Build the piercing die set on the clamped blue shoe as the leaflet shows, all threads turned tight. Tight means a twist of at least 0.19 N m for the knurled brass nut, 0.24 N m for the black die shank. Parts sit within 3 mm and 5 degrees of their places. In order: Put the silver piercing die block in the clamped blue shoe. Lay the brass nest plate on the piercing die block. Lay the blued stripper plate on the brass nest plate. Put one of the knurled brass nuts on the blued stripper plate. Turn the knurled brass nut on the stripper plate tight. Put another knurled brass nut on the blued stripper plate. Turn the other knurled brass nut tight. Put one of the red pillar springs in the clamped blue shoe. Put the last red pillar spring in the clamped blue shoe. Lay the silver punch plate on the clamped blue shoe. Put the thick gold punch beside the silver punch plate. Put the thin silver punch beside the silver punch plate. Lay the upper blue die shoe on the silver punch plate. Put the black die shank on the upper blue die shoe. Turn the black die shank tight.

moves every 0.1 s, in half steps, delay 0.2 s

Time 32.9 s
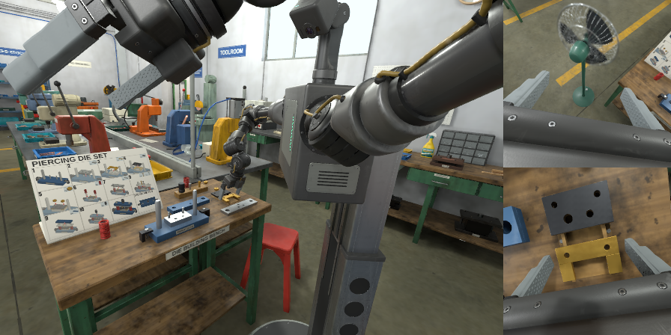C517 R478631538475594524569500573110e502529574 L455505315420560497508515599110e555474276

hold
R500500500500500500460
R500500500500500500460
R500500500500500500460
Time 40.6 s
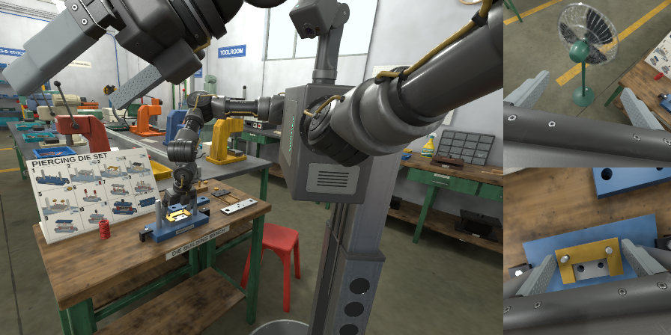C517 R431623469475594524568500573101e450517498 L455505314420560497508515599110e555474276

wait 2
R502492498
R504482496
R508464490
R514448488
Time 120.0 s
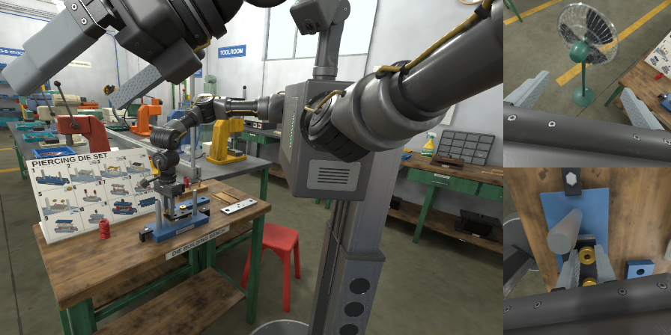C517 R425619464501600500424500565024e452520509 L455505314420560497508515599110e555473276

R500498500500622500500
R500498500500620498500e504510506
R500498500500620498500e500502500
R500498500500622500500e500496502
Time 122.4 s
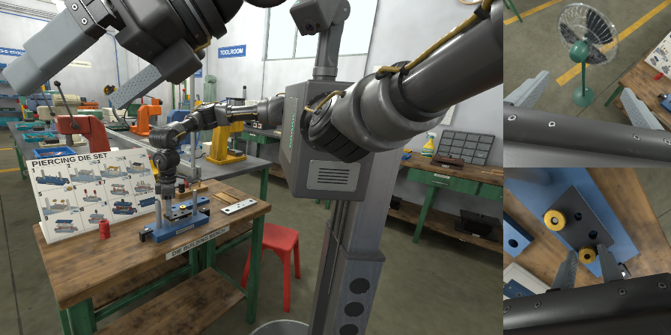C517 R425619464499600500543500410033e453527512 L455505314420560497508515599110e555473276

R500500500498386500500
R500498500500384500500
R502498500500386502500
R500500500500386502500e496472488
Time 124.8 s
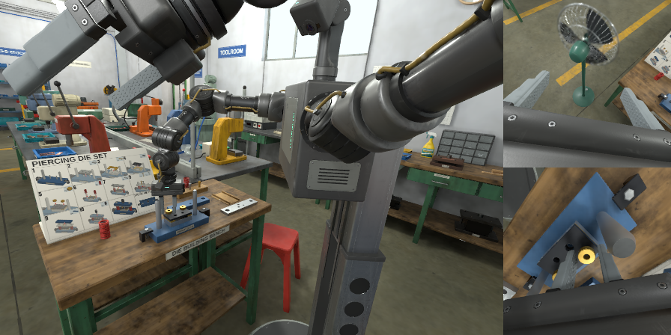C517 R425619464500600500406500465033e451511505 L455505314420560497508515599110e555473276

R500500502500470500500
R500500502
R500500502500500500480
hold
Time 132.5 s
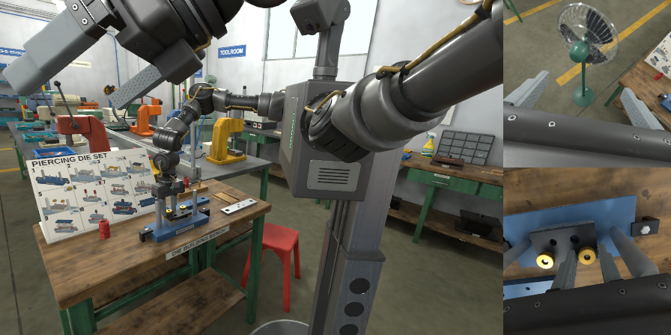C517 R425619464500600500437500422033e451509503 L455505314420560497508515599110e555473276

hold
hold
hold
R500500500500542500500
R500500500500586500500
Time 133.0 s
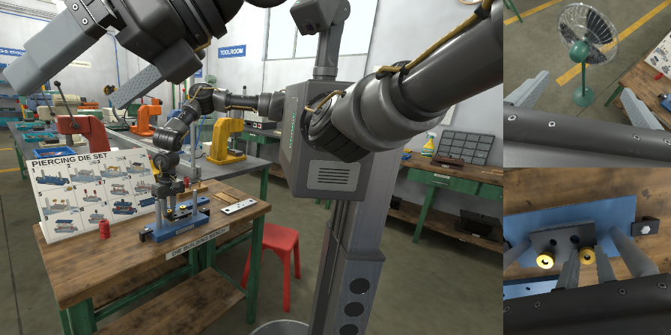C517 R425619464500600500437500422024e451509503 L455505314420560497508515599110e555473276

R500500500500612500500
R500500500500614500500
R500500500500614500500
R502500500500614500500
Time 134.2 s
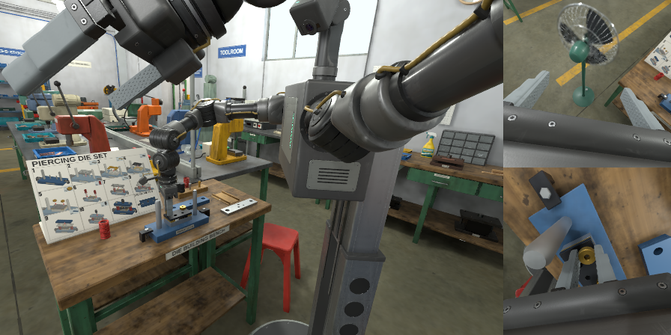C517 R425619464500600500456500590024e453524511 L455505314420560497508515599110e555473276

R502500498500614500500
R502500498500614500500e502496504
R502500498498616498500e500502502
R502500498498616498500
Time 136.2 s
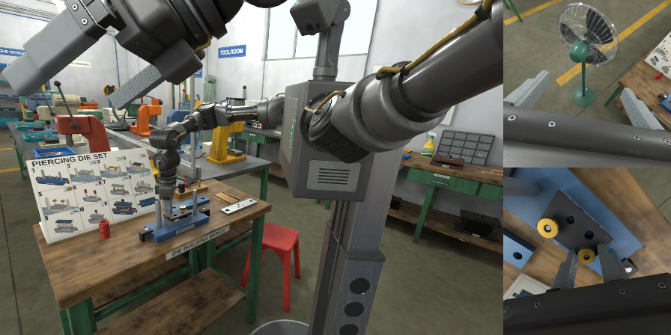C517 R425620463499600499518499402033e454527512 L455505314420560497508515599110e555473276

R500500500500390500500
R500498500500388502500
R502500500500386500500
R500500502500386500500e496472490
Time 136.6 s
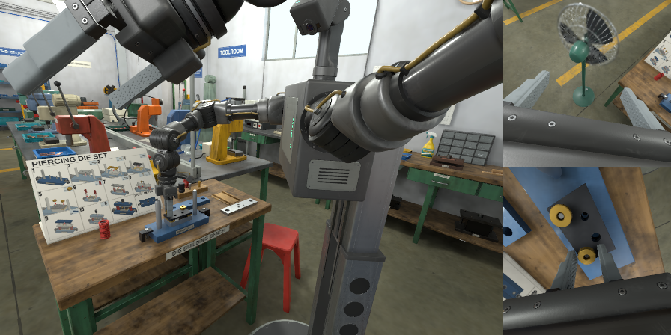C517 R425620464500600499559500419033e453524511 L455505314420560497508515599110e555473276

R500500500500384500500
R500498500500386502500
R502498500500388502500e496470488
R500500500500386500500
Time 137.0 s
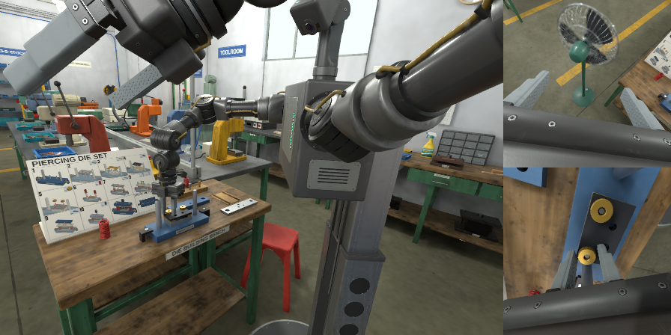C517 R425620463500600499600500494033e452518509 L455505314420560497508515599110e555473276

R500500500500386500500
R500500500498386500500
R502500502498386500500e498484496
R500498502500386502500e500496498 Le498502500
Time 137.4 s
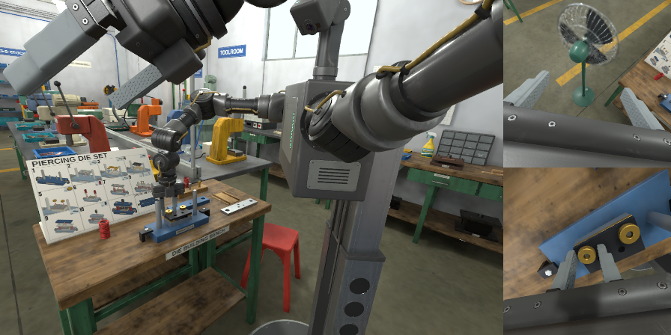C517 R425620463500600499582500557033e451514506 L455505314420560497508515599110e555473276

R500500500500386502500
R500500500500388500500e498500498
R500500500500388500500
R500500502500386500500e500504502
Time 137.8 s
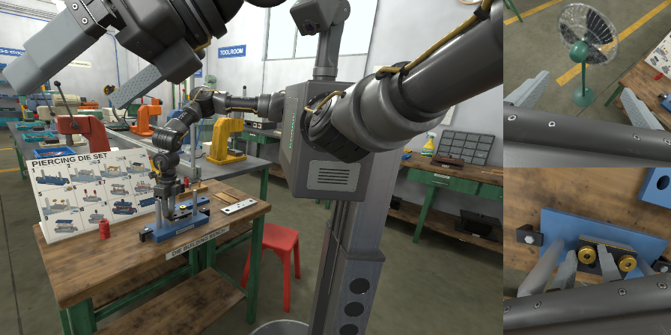C517 R425620464500600499509501600033e451512505 L455505315420560497508515599110e554473276

R500498500500386502500e500504504
R500500500500386500500e498508504
R500500500500386500500
R500502502500388500500e498498500
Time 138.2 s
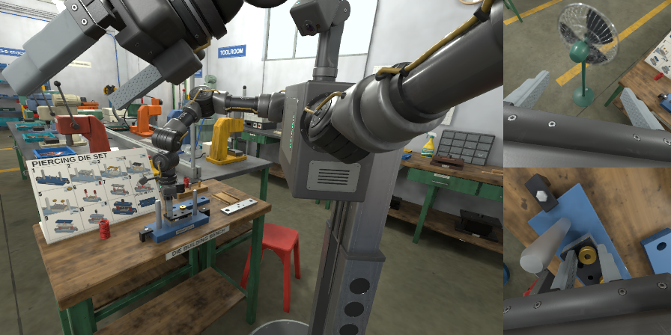C517 R425620464500600500437500578033e451512505 L455505314420560497508515599110e554473276

R500498500498386500500e500500506
R500500500500386500500
R500500500500386500500e498502502
R500498500500388500500
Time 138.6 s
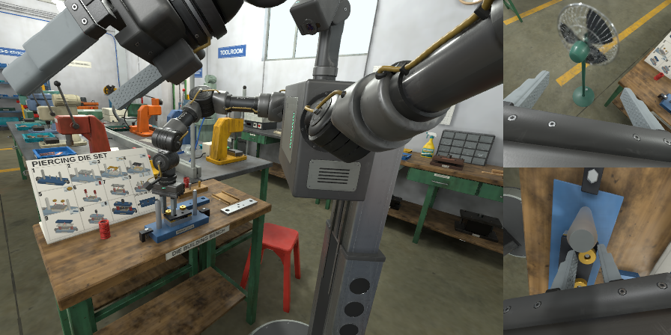C517 R425620464500600500402500522033e451512505 L455505314420560497508515599110e554473275

R500500500498386500500
R500500500498392500500
R500500500500430500500
R500500500500468500500
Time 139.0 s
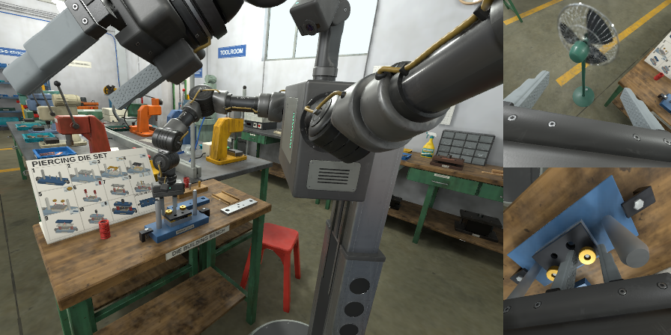C517 R425620464500600500415500447033e451511504 L455505315420560497508515599110e554473276

R500500500
R500498500500500500480
hold
hold
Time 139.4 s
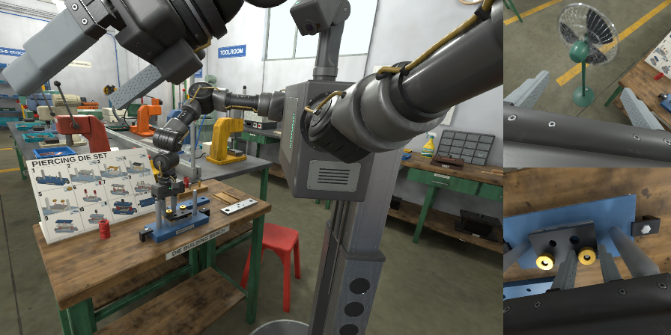C517 R425620464500600500436500423033e451509502 L455505314420560497508515599110e554473276

hold
hold
hold
R500500500500544500500
R500500500500586500500
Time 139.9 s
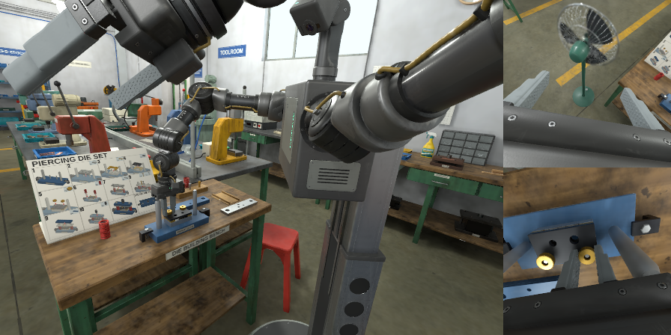C517 R425620464500600500436500424024e451509502 L455505314420560497508515599110e554473276

R500500500500614500500
R502500500500616500500
R502500500500616500500
R502500500500614500500
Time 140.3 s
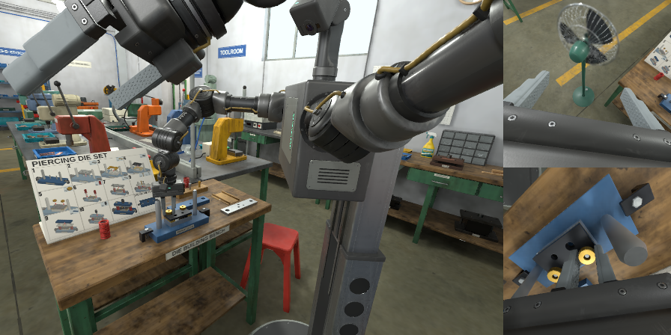C517 R425620464500600500402500479024e451514506 L455505315420560497508515599110e554473276

R502500500500612500500
R502500500500614498500
R502500500500616498500
R502500500500616498500
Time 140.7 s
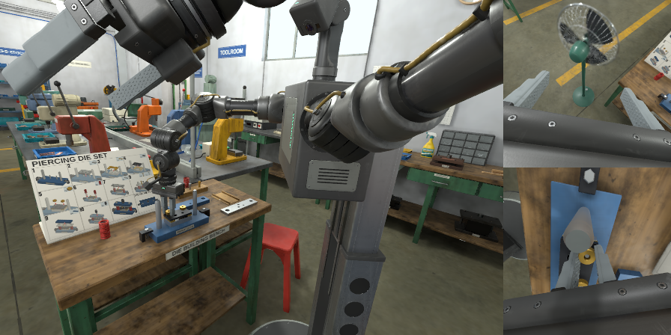C517 R425620464500600500410500544024e452518508 L455505314420560497508515599110e554473276

R502500500500616498500
R502500500500614498500e506522510
R502500500500614500500
R502500498500616500500
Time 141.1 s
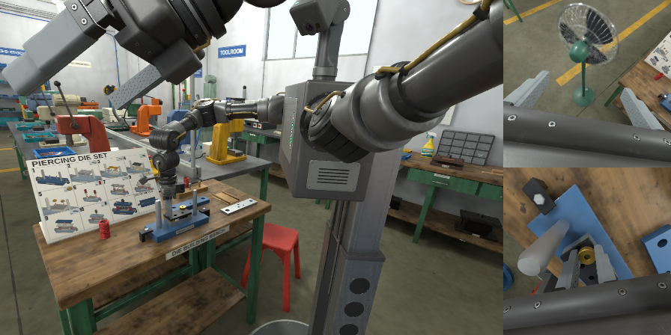C517 R425620464500600500467500594024e453524510 L455505314420560497508515599110e554473276

R502500498500614500500e504508506
R502500498498610500500
R502500500498592500500e500504504
R502500498498574498500e500500502
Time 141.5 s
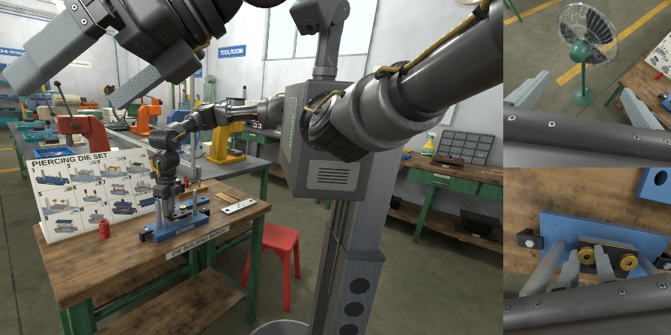C517 R425620464500600500550500586024e453527512 L455505315420560497508515599110e554473276

R502500498498560498500e498492498
R502500498500556500500
R502500500500556500500
R502500500500556500500
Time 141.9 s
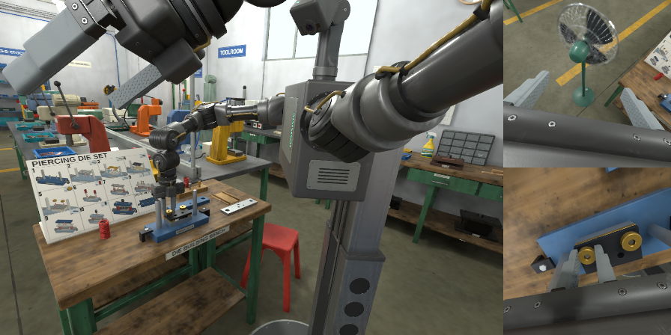C517 R425620464500600499583500555024e453527512 L455505315420560497508515599110e554473275

R502500498500556500500e500496500
R502500498500556500500
R502500498498556500500e498496500
R500500498498556500500
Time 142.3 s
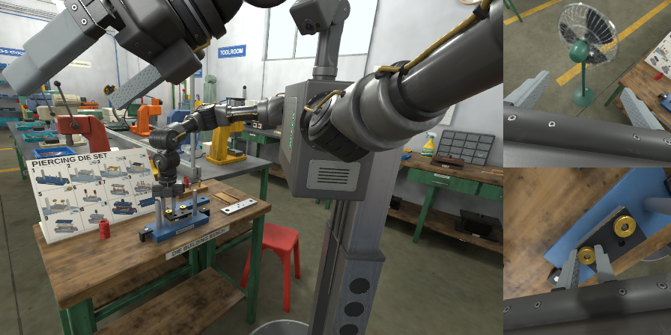C517 R425620464500600500597500525024e454528512 L455505315420560497508515599110e554473275

R500500498500556500500e500494500
R500500498500556500500
R500500498500556500500e502498502
R500500498500556500500
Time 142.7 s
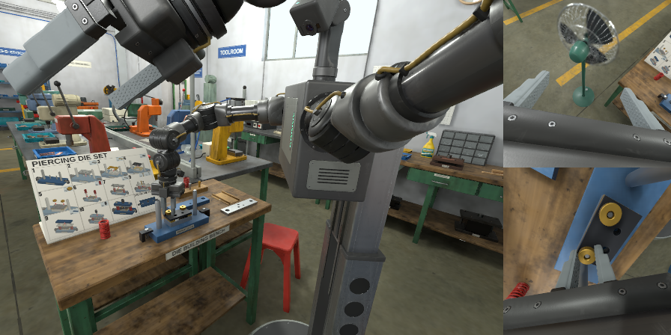C517 R425620464500600499599500487024e454528512 L455505315420560497508515599110e554473276

R500500498498554498500e500504500
R500500500498556500500e498494500
R500500500500556500500
R500500500500556500500
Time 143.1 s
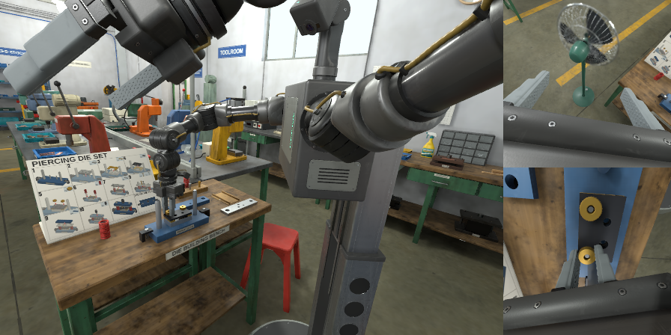C517 R425620464499600499585500447024e454527512 L455505315420560497508515599110e554473276

R500500500500556500500e500502500
R500500498500556500500e498490496
R500500500500558500500
R500500500500556500500
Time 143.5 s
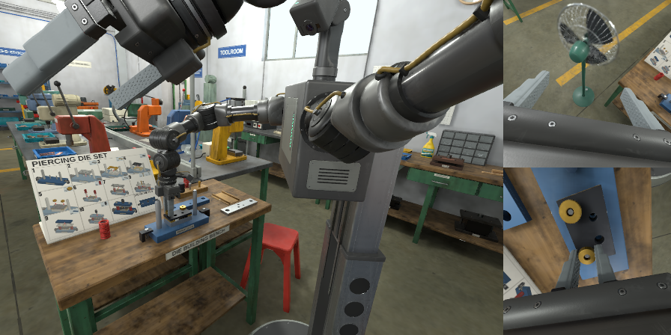C517 R425620464499600500559500420024e453527512 L455505315420560497508515599110e554473276

R500500500500494500500
hold
hold
hold
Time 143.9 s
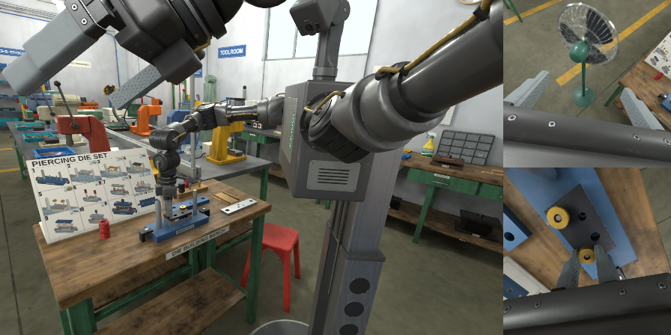C517 R425620464499600500553500415023e453527512 L455505314420560497508515599110e554473276

hold
R500500500500506500500
R500500500500516500500
R500500500500522500500
R500500500500522500500
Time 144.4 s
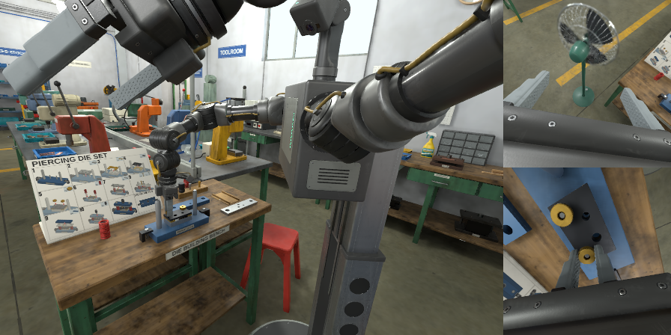C517 R425620464499600500550500413023e453527512 L455505314420560497508515599110e554473276

R500500500500516500500
hold
hold
R500500500500502500510
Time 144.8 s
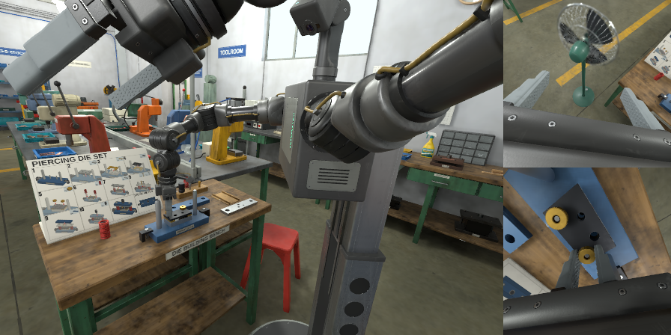C517 R425620464499600500542500409023e454528512 L455505314420560497508515599110e554473276

R500500500500502500509
hold
hold
hold
hold
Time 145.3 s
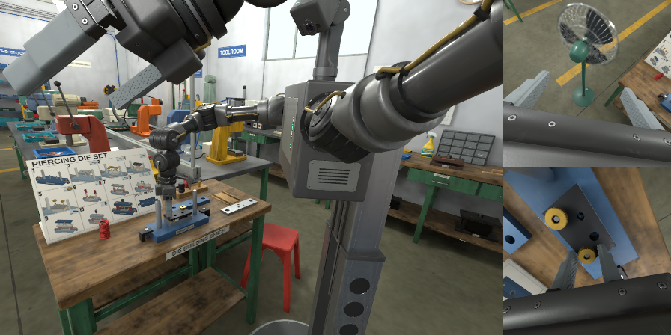C517 R425620464499600500541500409032e454528512 L455505314420560497508515599110e554473276

R500490500e498484500
R500480500e498470502
R500462502e494456500
R502450506500496498526e498454508
R504446524502484496500e500440514
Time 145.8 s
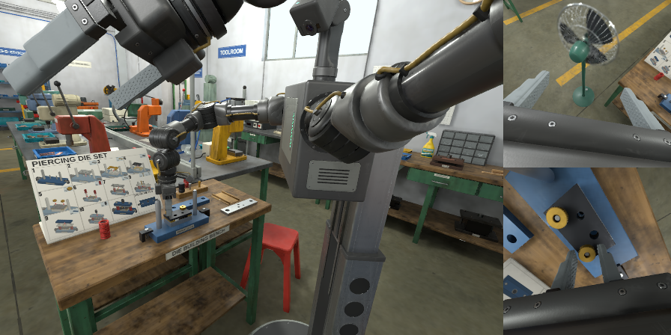C517 R425618464499600500541500409032e453523512 L455505314420560497508515599110e554473276

R508448546504468492500e504434522 Le500498502
R510456572506454490500e510440532
R512466586508444488500e512450534
R512476594510438488500e514460536
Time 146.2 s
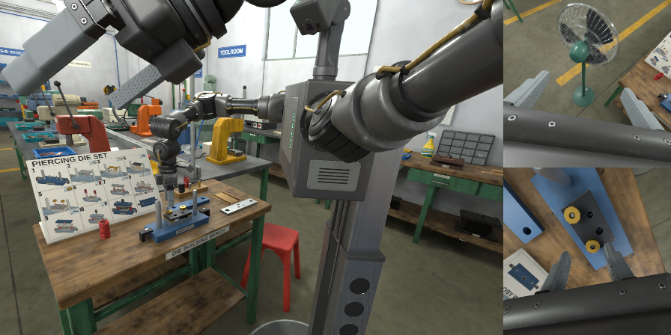C517 R426608468501600501550500413059e453514514 L455505314420560497508515599110e554473276

R510478594512436488500
R510490598514438490500
R508488594514438492500
R506492596516438494500
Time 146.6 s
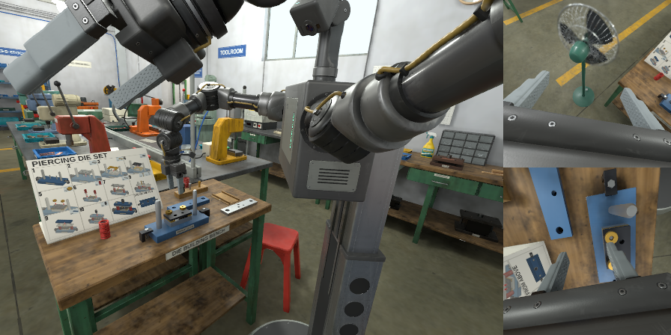C517 R428603485507599509580500440058e456506521 L455505315420560497508515599110e555473276

R506494596516438494500
R504496598516438496500
R504498598516438498500
R500500596516436502500
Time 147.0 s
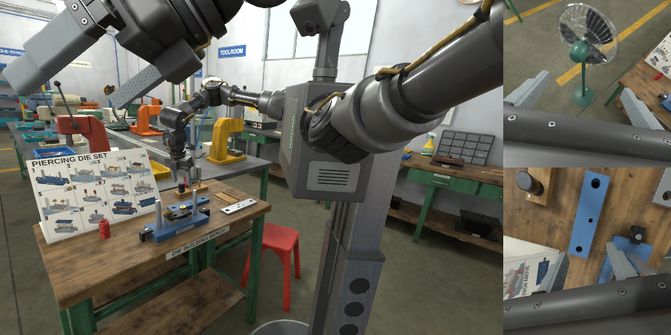C517 R429601504505597522598500478058e459502528 L455505314420560497508515599110e555473276

R500502594516438502500
R498504594516438504500
R498506594516438506500e552516580
R496508594516436508500e566534594
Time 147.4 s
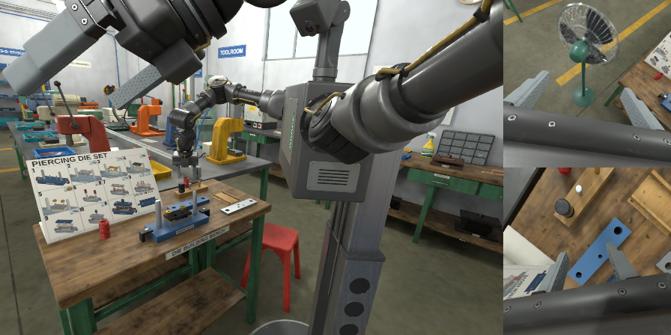C517 R429601525492594533597500525058e466499541 L455505314420560497508515599110e555473276

R496512594514438508500e583546604
R492514594512438510500e599554606
R490518592510438512500e615556605
R488522588510440512500e618556593
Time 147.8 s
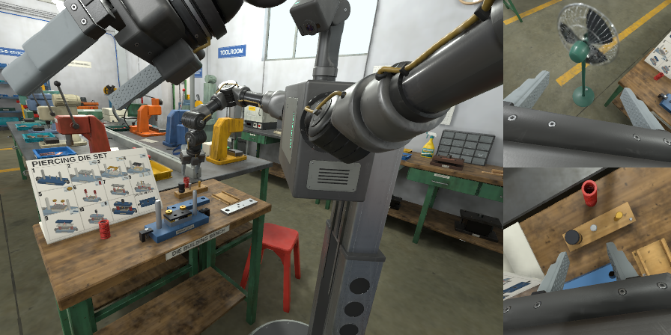C517 R428603541475591534581500559058e476504555 L455505314420560497508515599110e555473276

R486526580508446512500e604540569
R484528564506458512500
R482528546504472510500
R484522526502484506500
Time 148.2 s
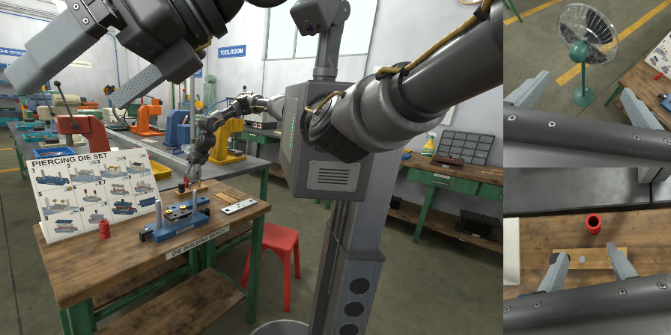C517 R425607558457586527552499585058e497514572 L455505315420560497508515599110e555473276

R488516512
R492508500
hold
hold
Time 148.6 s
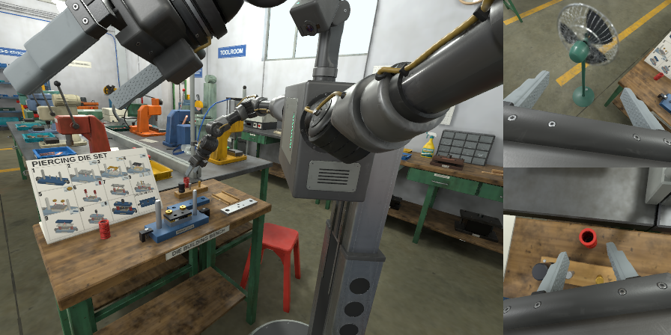C517 R422612565450584522540500592058e502517575 L455505315420560497508515599110e555473276

hold
R496502502
R494508506
R488516510
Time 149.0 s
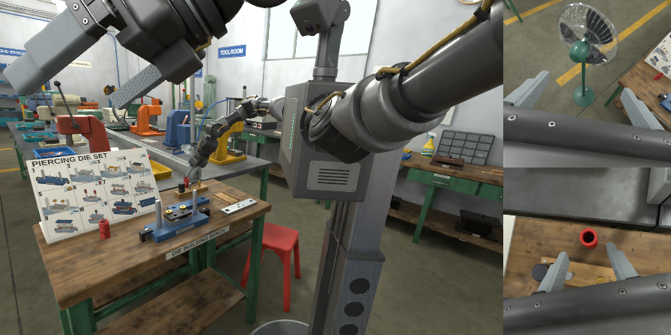C517 R422612565450584522540500592058e502517575 L455505315420560497508515599110e555473276

R484526514
R478534514
R474540514
R476540510
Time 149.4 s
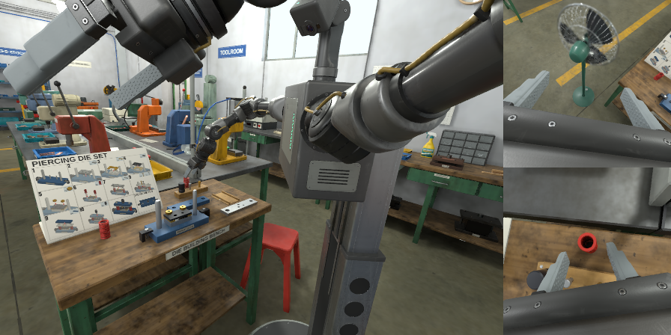C517 R420616567450584522540500592058e500519574 L455505314420560497508515599110e555473276

R480534510
R486524506
R490514504
hold
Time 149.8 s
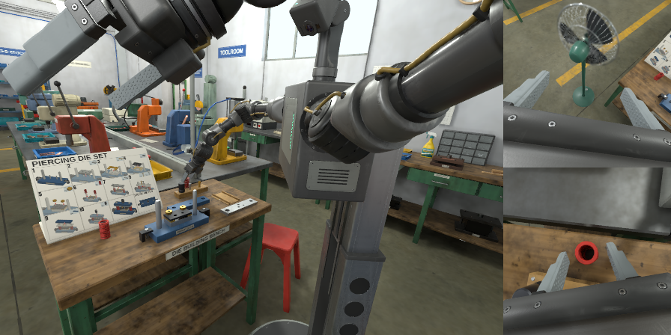C517 R415624569450584522540500592058e494524570 L455505315420560497508515599110e555473276

hold
R500500500
R500500500500500500460
R500500500500500500460
R500500500500500500460
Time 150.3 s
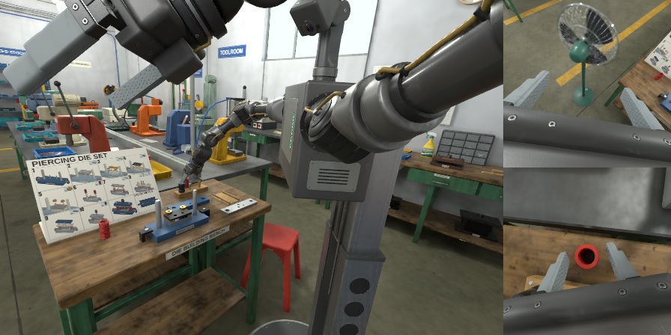C517 R414625569450584522540500592058e494525570 L455505314420560497508515599110e555473276

R500500500500500500460
R500500500500500500490
R500500500500500500490
R500500500500500500490
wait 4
R500490500
R500478500
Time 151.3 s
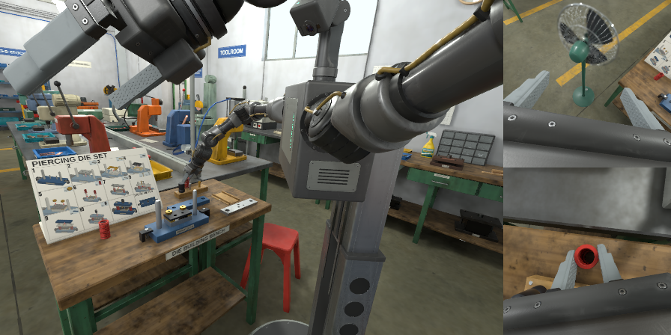C517 R414625569450584522540500592032e494525570 L455505314420560497508515599110e555473276

R500456496500498500500
R504436486500494500500
R512418466500484500500e532454522
R520408442500474500500e538450524
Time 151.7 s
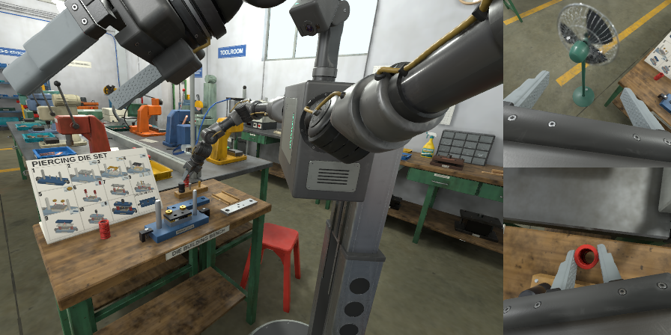C517 R414618568450584521539500592032e496521572 L455505315420560497508515599110e555473276

R526410416500462500500e538454522
R530418400500456500500
R535428392500452500500
R537434386498450500500
